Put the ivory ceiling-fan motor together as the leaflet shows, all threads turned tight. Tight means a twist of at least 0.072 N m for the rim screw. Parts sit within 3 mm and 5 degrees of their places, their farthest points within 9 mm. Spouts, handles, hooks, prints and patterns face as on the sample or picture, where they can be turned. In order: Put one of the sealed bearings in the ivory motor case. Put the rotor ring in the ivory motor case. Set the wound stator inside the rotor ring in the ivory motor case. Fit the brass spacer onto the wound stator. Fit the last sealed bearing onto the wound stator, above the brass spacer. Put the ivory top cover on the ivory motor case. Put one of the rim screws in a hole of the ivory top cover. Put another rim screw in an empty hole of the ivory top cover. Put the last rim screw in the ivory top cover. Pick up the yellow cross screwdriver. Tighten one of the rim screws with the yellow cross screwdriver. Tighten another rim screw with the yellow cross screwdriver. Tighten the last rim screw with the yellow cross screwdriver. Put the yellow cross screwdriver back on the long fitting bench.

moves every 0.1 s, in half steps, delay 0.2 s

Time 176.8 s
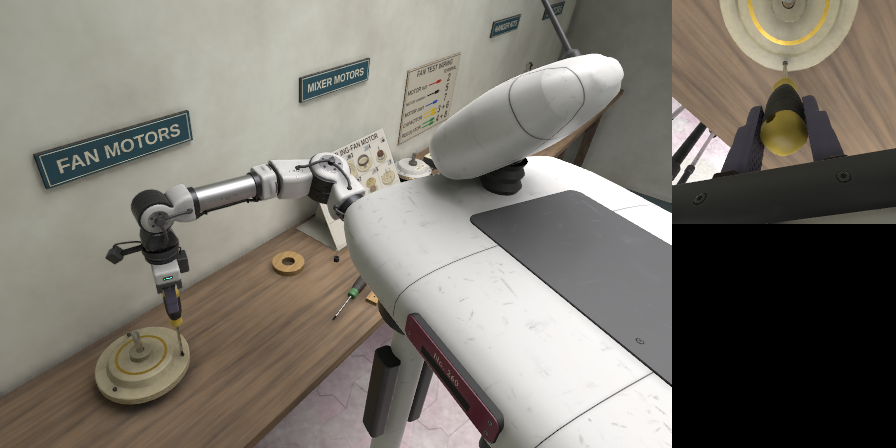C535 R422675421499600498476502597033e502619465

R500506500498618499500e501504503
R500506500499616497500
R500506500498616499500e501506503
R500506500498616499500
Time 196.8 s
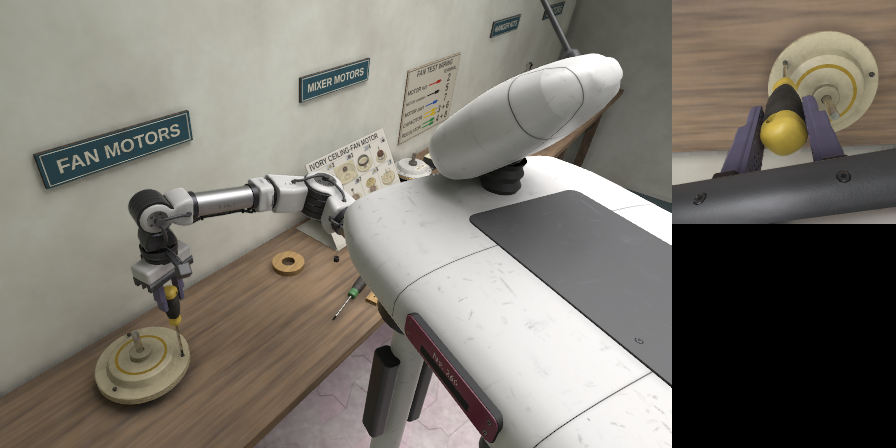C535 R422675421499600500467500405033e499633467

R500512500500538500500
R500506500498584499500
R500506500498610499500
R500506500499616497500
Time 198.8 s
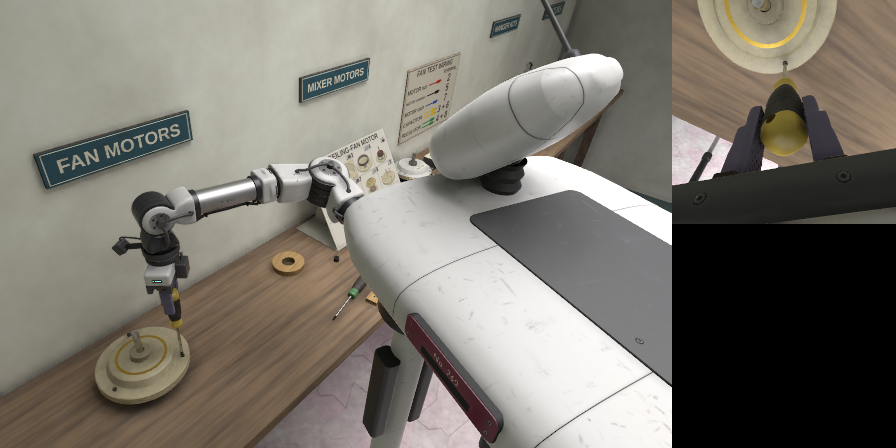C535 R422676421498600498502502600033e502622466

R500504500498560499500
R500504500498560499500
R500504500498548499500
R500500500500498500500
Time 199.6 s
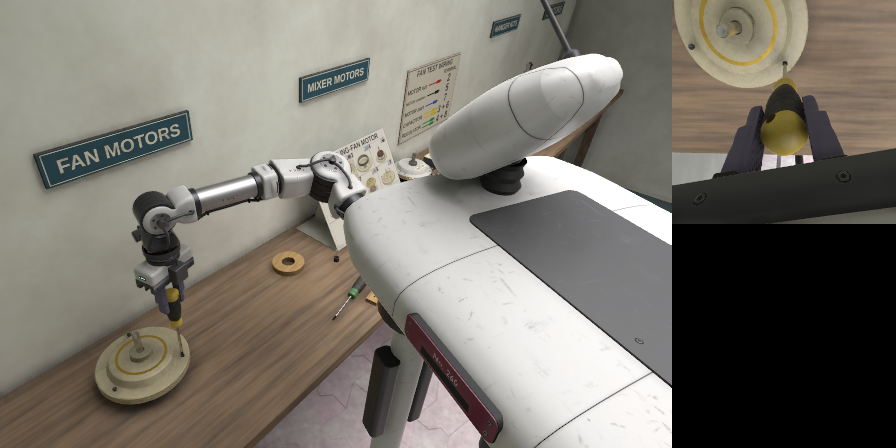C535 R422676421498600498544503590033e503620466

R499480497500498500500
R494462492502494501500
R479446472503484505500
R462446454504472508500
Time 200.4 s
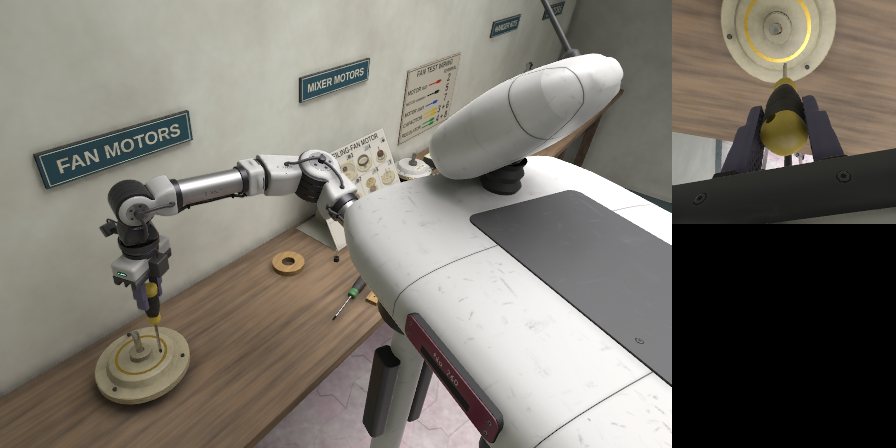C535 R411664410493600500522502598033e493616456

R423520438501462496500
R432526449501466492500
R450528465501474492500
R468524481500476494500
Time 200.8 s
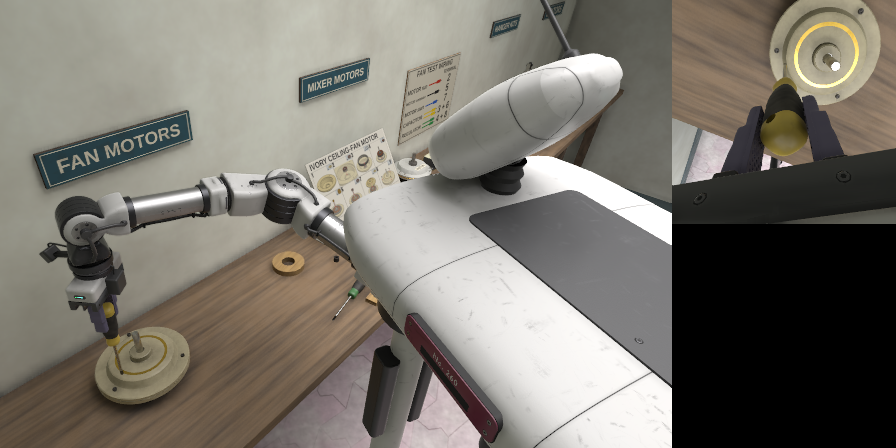C535 R396668397496600498496502600033e478621440

R485514493501448496500
R496504499501414498500
R500500500500394500500
R500500500500388500500
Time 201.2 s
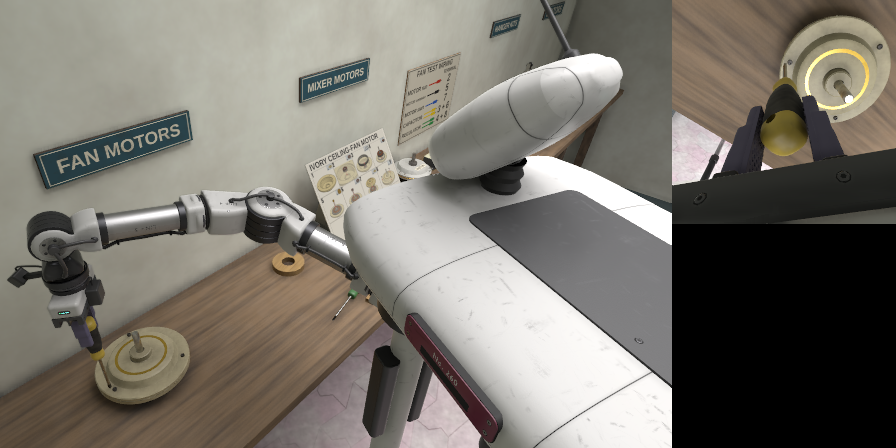C535 R392671395500600499461501592033e473625433

R500500500500388500500
R500498500500388500500
R500498500500388500500
R500498500500388500500
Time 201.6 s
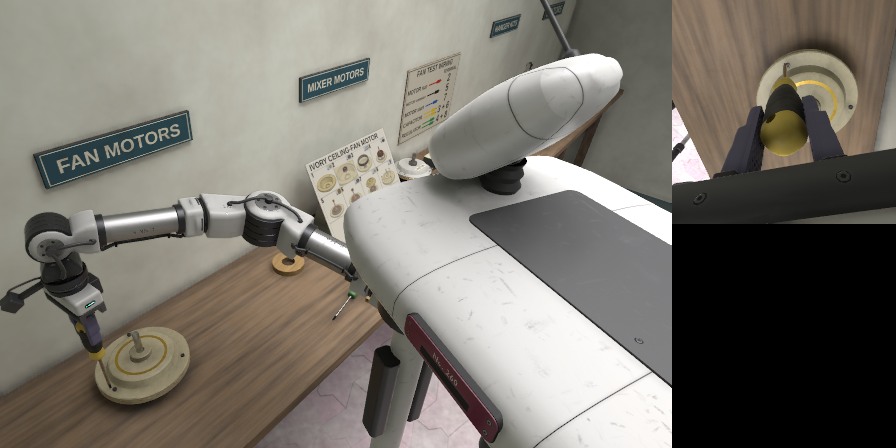C535 R392671395501600499408501539033e472626433

R500500500500388500500
R500500500500388500500
R500500500500388500500
R500498500500388500500
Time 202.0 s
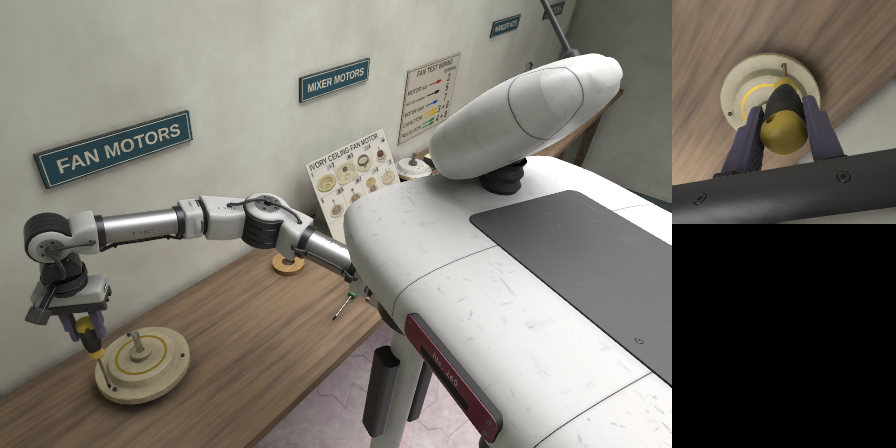C535 R392671395500600500407500463033e472628433

R500498500501388498500
R500498500501388498500
R500500500500388500500
R500500500500394500500
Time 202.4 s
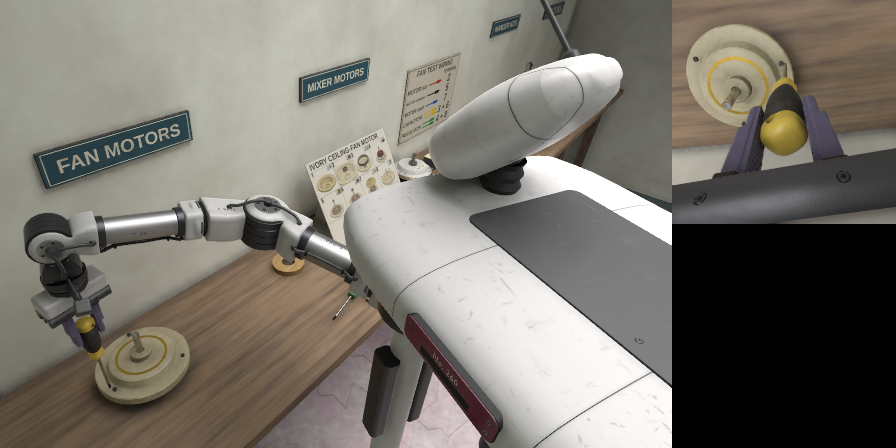C535 R392671395500600501459501409033e472629432

R499498502500430500500
R500498500500470500500
hold
hold
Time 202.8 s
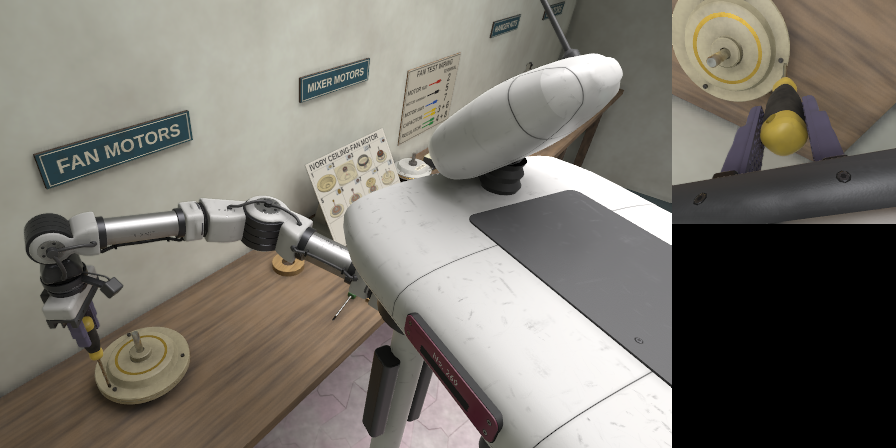C535 R392671395500600501509501400033e472629433

hold
R503506505
R505514510
R505518512
R502516507
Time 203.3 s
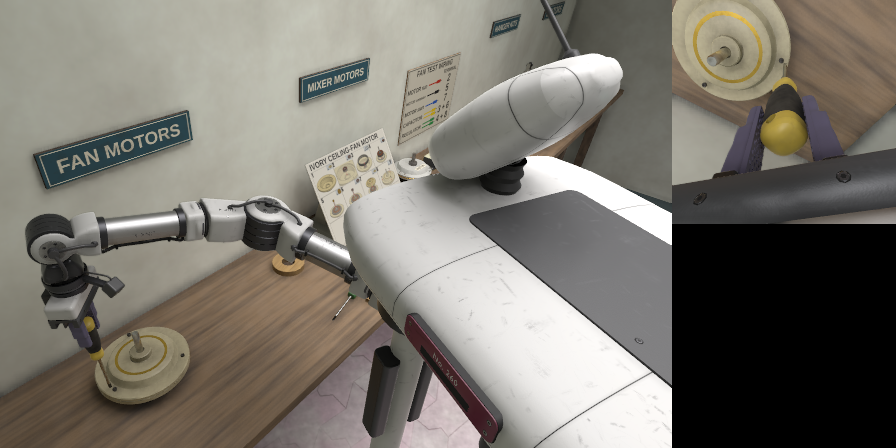C535 R392673396499600501509501400033e472630434

R500516500
R501514498500508500500
R500510500500544500500
R500510500500582500500
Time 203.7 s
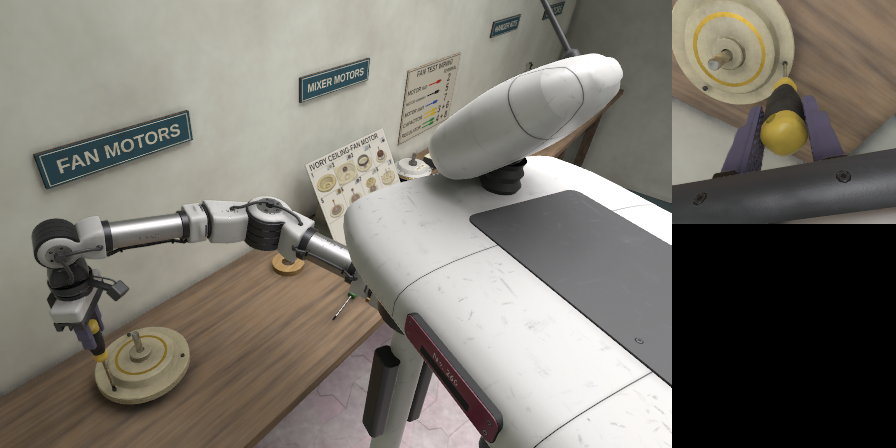C535 R393675397499600501507501400033e473631435

R499510502500606500500
R500512500500612500500
R500512500500614500500
R500510500500614500500
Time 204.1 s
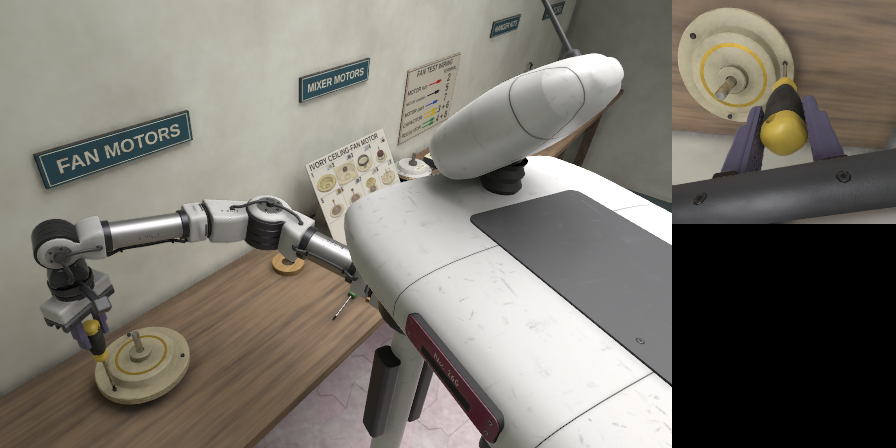C535 R393675397500600501446501416033e473630435

R500510500500614500500
R499510502500614500500
R500510500500614500500
R500510500500614500500
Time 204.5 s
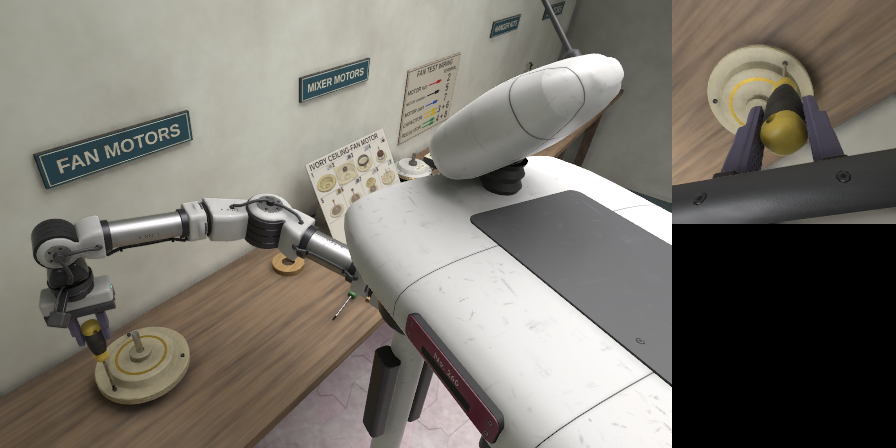C535 R393675396500600501402500478033e473629435

R500510500500614500500
R499510502500614500500
R500510500500614500500
R500510500500614500500
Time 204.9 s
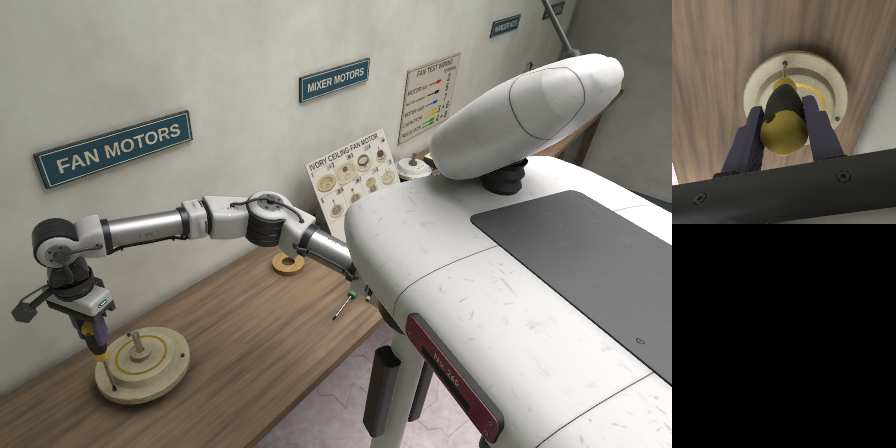C535 R393675396500600500415500553033e473628435

R500510500500614500500
R500510500500614500500
R500510500500614500500
R499510502498614499500
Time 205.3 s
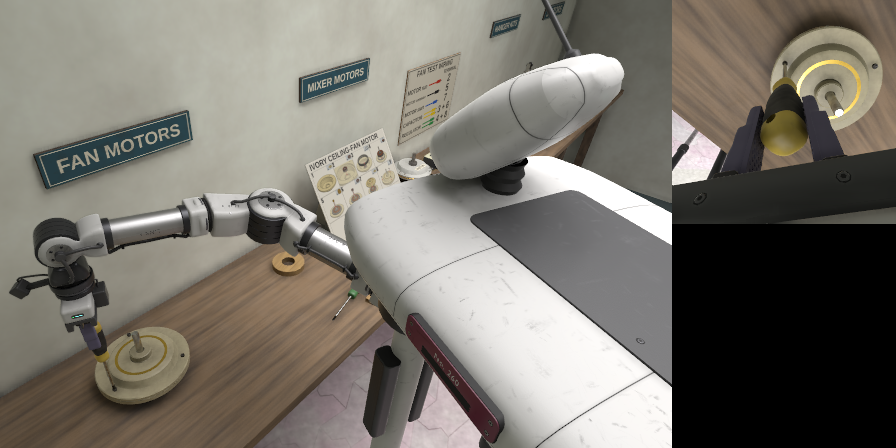C535 R393675396499600500477500597033e474626435

R499510502498614499500
R500510500498614499500e499502502
R500510500500614500500
R500510500500614500500
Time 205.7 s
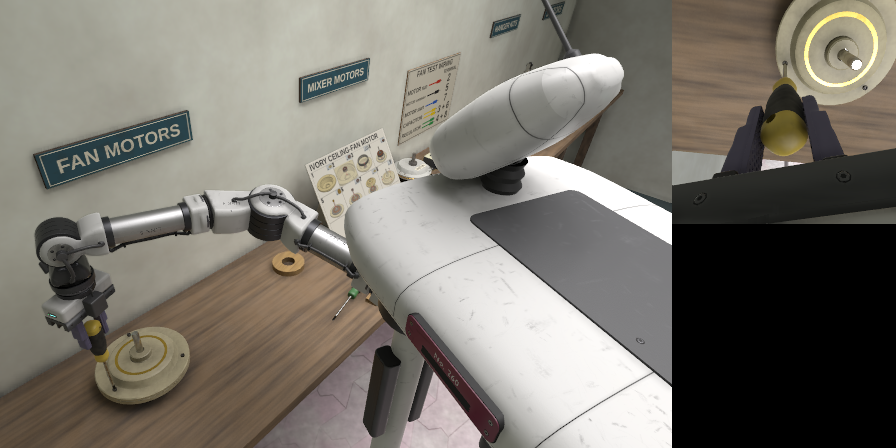C535 R393675396499600499552501585033e474624435

R499510502498614499500
R499510502498612499500
R500510500500612500500
R500510500500606500500
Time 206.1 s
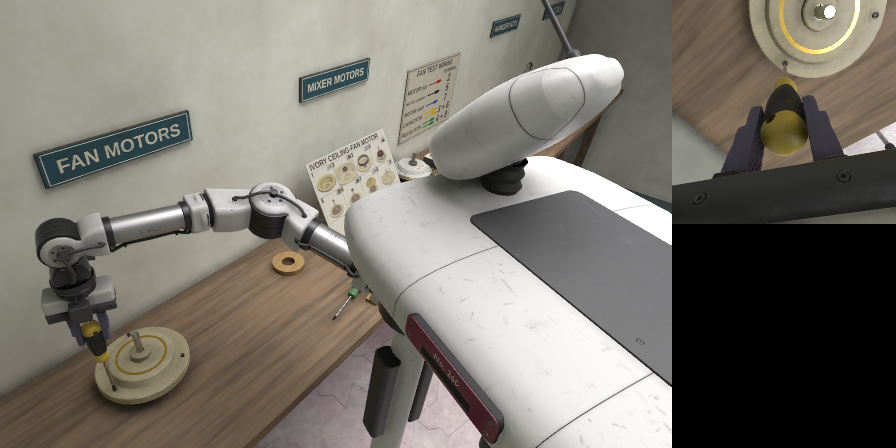C535 R393675397498600500597502524033e475622435

R500510500500572500500
hold
hold
hold
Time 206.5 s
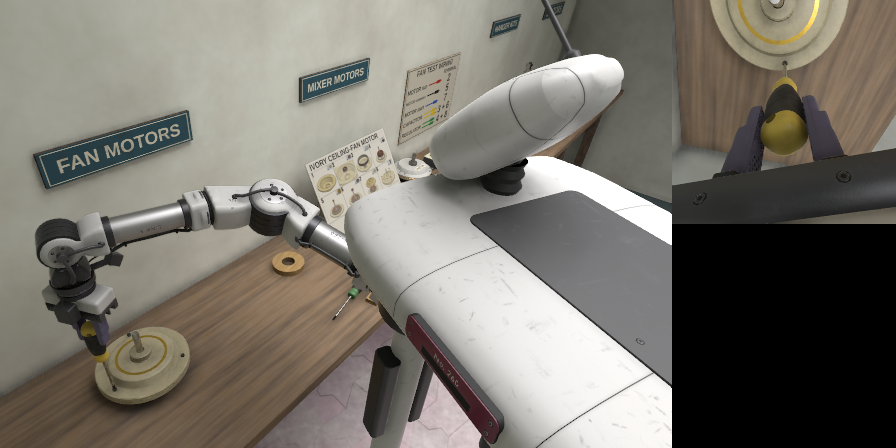C535 R393675396498600500597502474033e475621435

R500500500
R500490500499494497500
R500488500499458497500
R498492499500416500500
R500498500500390500500
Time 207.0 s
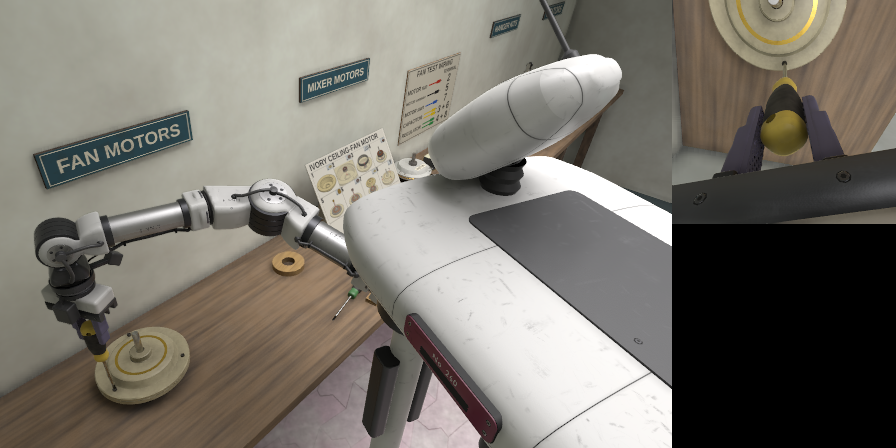C535 R393674397499600500599501484033e475621434

R500500500500384500500
R500498500500384500500
R500498500500386500500
R500498500500386500500
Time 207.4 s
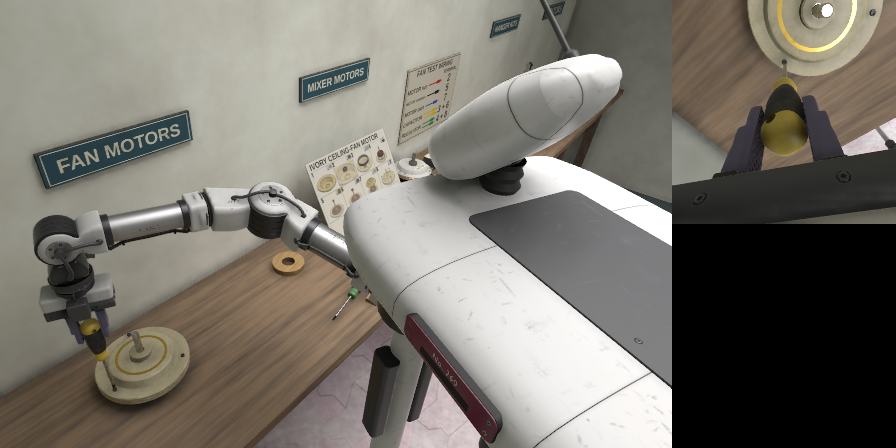C535 R392674396499600499581501558033e475623435

R500500500500384500500
R500500500500384500500
R500500500501384498500
R501500498501386498500
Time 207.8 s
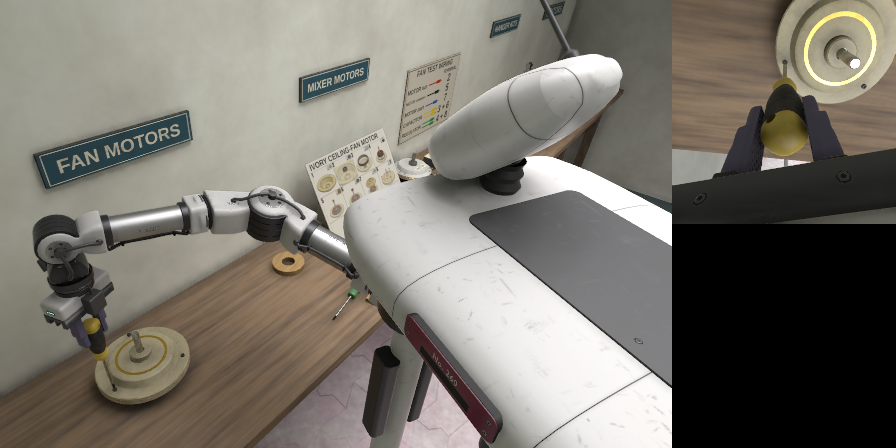C535 R392674397499600499515501599033e474625435

R501500498500384500500
R500498500500384500500
R501498503500384500500
R500498500501386498500
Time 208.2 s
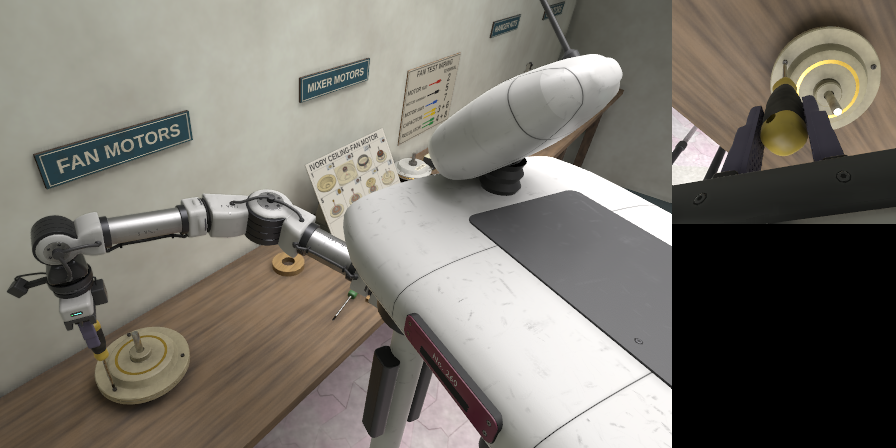C535 R393674396500600500440500580033e473627435

R500500500501386498500
R501500498499384497500
R500500500498384499500
R499498502500384500500
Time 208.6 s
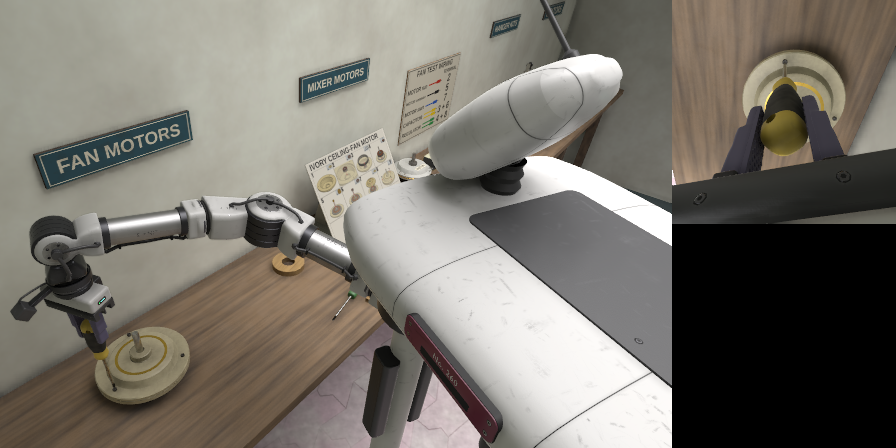C535 R393674396501600500401501513033e473628434

R499498502500384500500
R500498500501384498500
R500500500501386498500
R500500500500386500500
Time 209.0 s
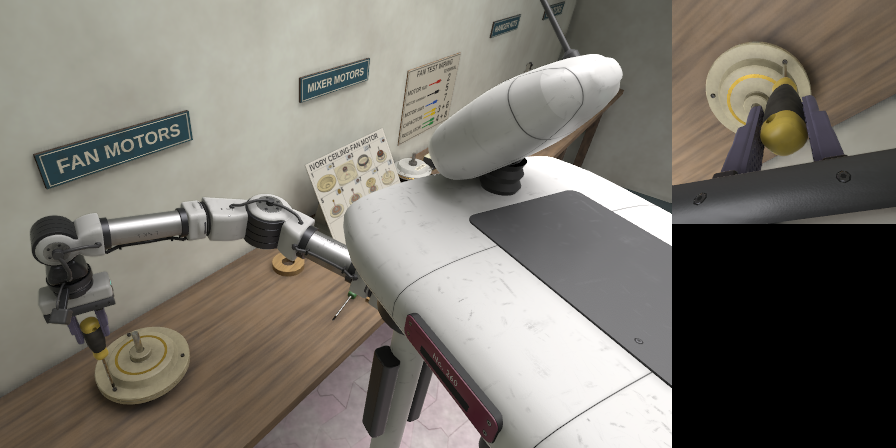C535 R392674397500600501422501437033e473629435

R500500500500392500500
R500508500500428500500
R501514498500476500500
R500514500500538500500
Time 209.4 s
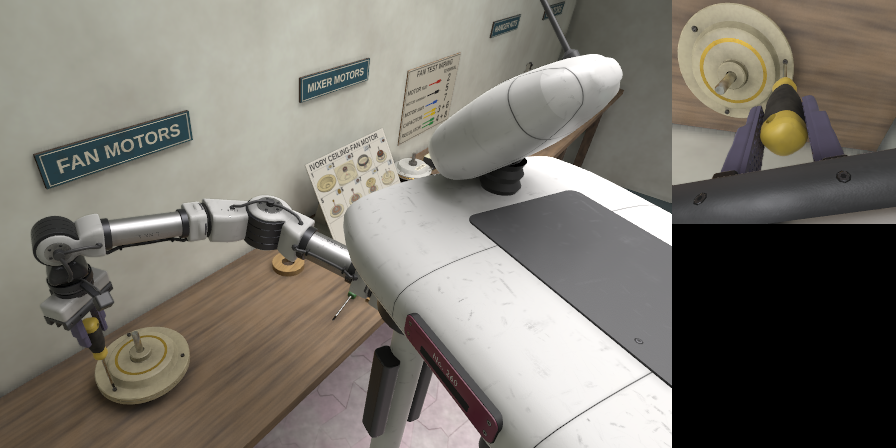C535 R392674397499600501480501402033e473630435

R500506500500586500500
R500506500500612500500
R500506500500618500500
R500506500500618500500
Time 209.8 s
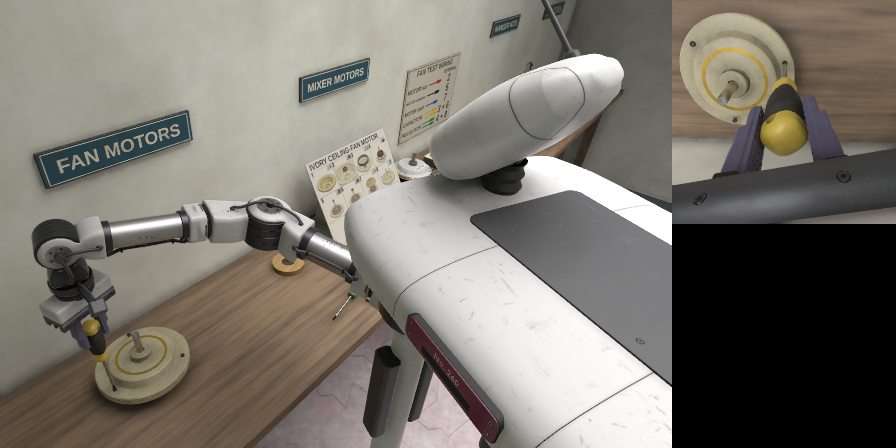C535 R393675397500600501439501421033e473630435

R500506500500618500500
R500504500500616500500
R500504500500616500500
R500504500500618500500
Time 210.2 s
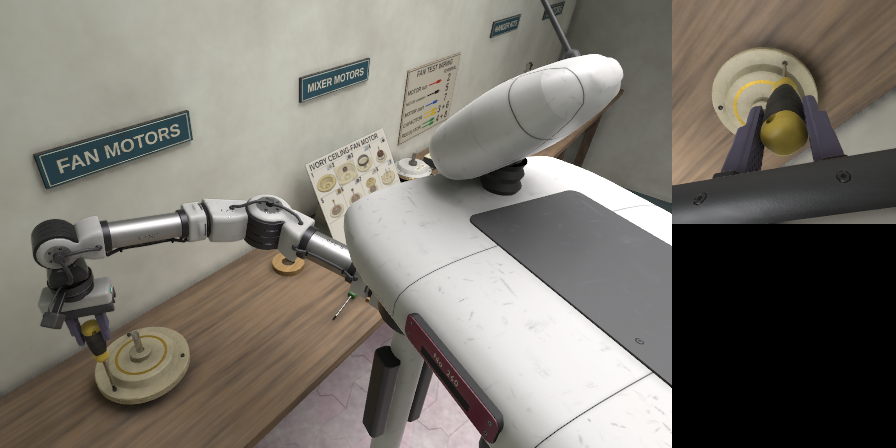C535 R393675397500600501401500489033e473629435

R500504500500618500500
R500504500500618500500
R500504500500616500500
R500504500500616500500
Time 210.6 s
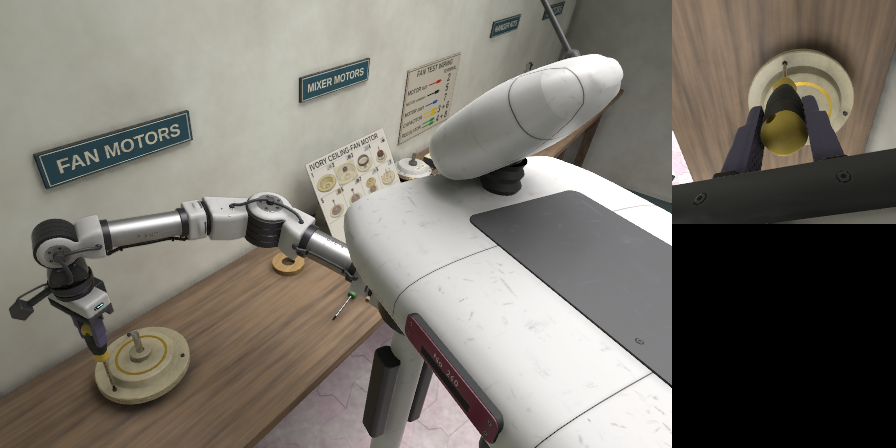C535 R392675397500600500423500563033e473628435

R500506500500618500500
R500506500500618500500
R500506500500618500500
R500506500500616500500
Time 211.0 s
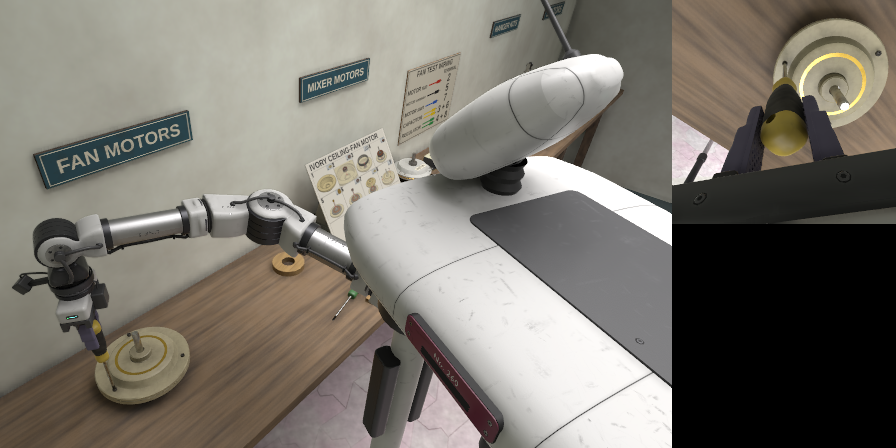C535 R392675396500600499492501600033e474626435

R500506500500616500500e501498503
R500506500500618500500
R500506500500618500500
R500506500500618500500
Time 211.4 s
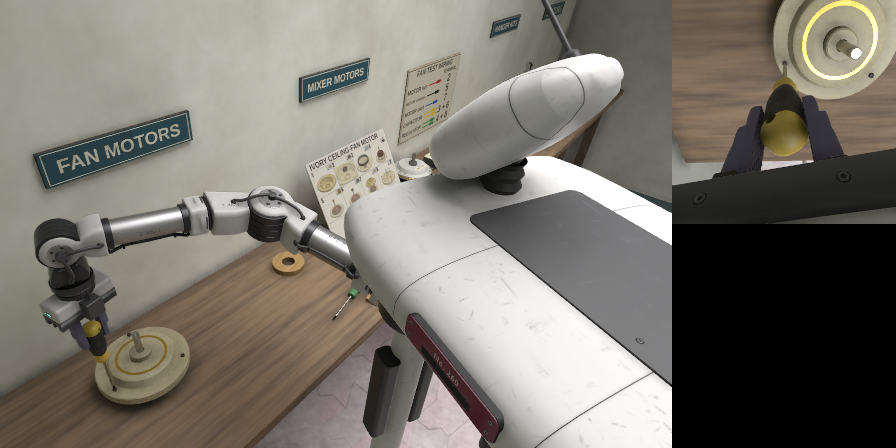C535 R392675396499600500565501576033e474625435

R500506500500618500500
R499506502500618500500
R500504500500608500500
R500498500
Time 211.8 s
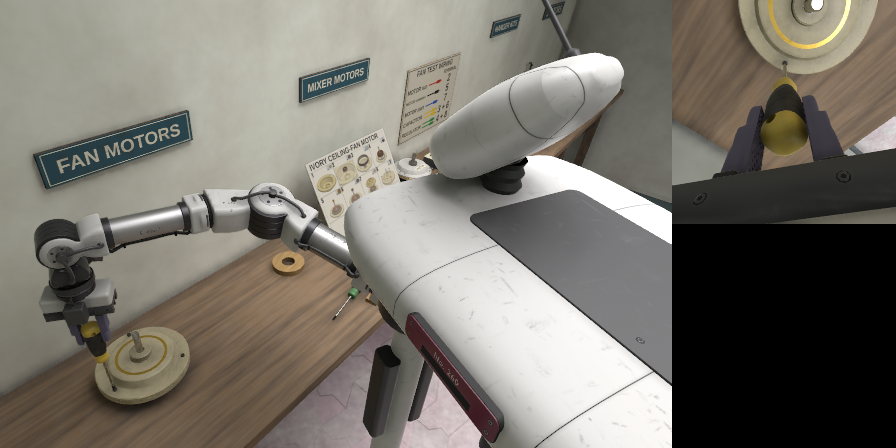C535 R392675396498600500600502505033e475622435

R500490500500504500500
R500488500500446500500
R502490501500410500500
R500498500501392498500
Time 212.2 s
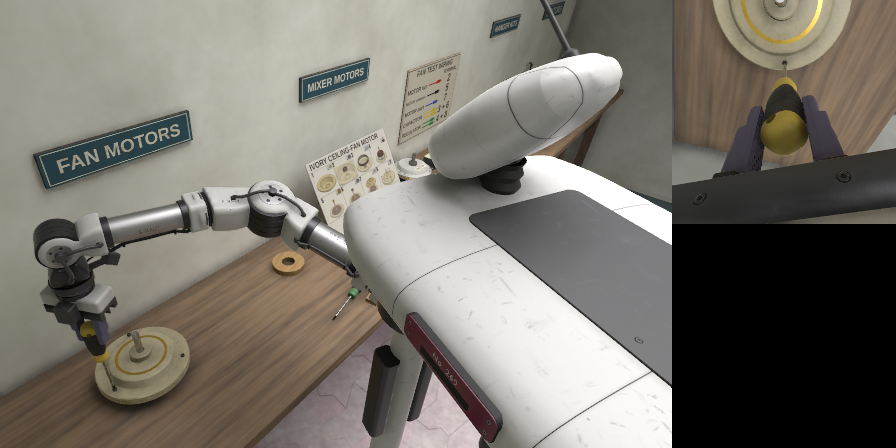C535 R392674396498600500600502494033e475621435

R499500502501388498500
R500500500498388499500
R501498498498388499500
R500498500500386500500
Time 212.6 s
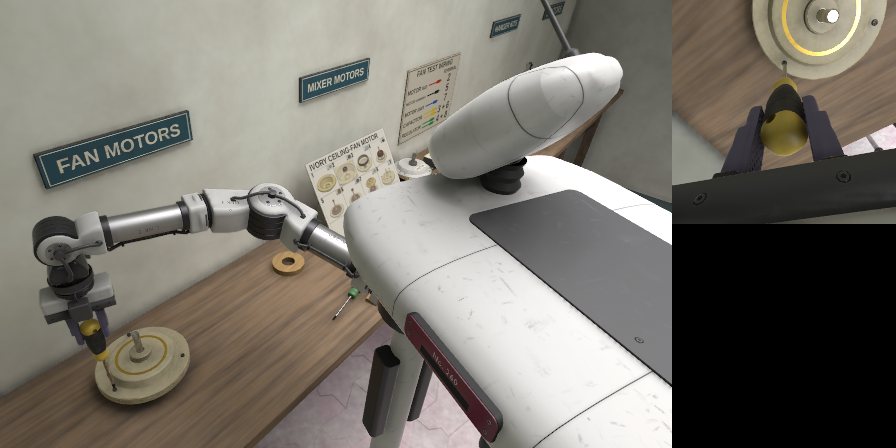C535 R392674396499600499577501564033e474624435

R500498500500386500500
R500500500500386500500
R500500500500388500500
R500500500500388500500
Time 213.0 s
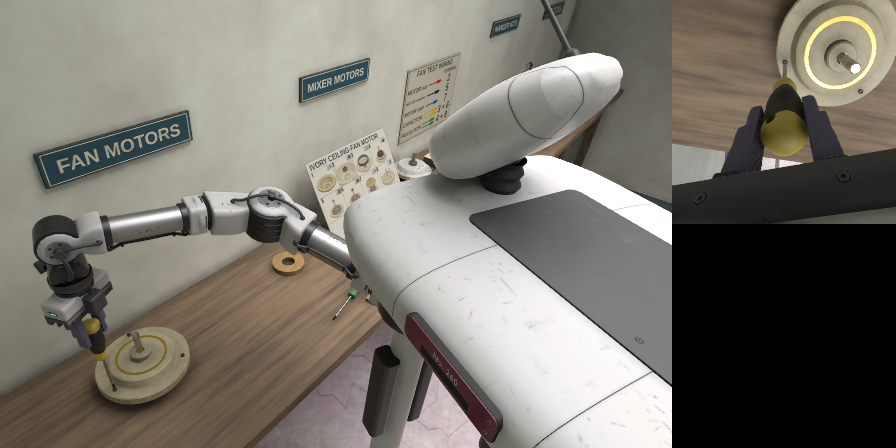C535 R392674397500600499509501600033e474626435

R501498498501388498500
R500498500501386498500
R500498500500386500500
R502500501498388499500
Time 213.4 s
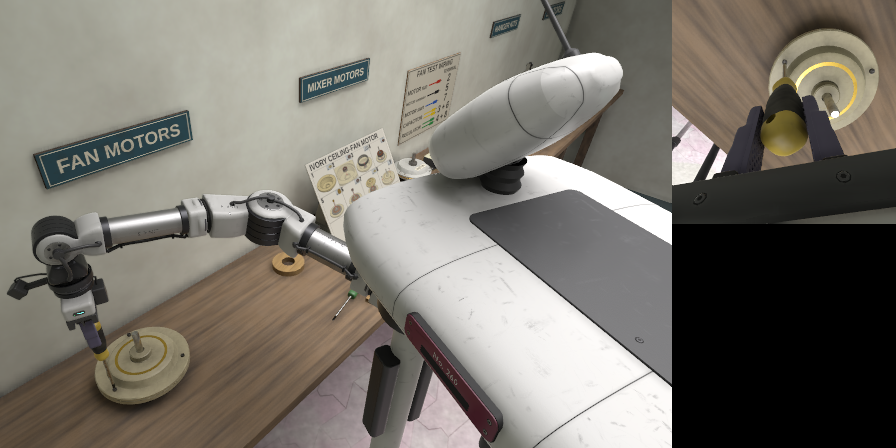C535 R392674396501600500436500577033e473627434

R502500501500388500500
R500500500501386498500
R500498500501386498500
R500498500501388498500
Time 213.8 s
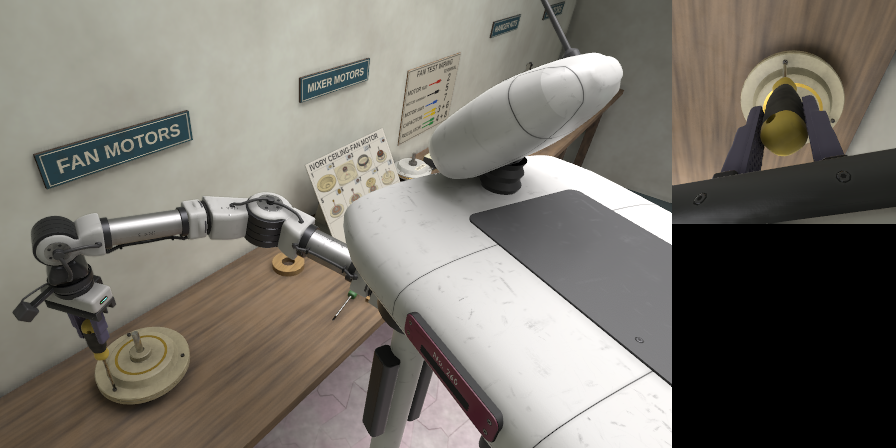C535 R393674397500600501400500509033e473629435

R500498500500388500500
R500500500500386500500
R500500500500386500500
R500500500501388498500
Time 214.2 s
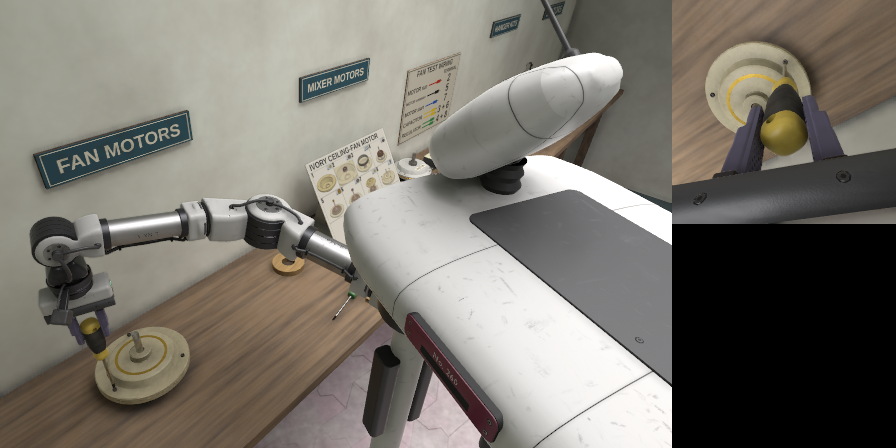C535 R393674397500600501423501436033e473630435

R500498500501394498500
R500498500501430498500
hold
R500500500500496500500
